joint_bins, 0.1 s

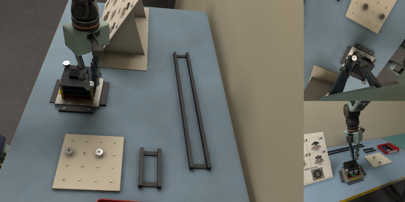R joints -25 15 -14 105 4 60 59, 462 102 96, 0 -1 -100, -75 -67 0, 17. Torso joints 225. Base. Camera 585 -500 675, 6 68 -73, 100 1 9

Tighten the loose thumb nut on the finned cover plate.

127 128 127 128 128 128 136 18 128 128 128 128
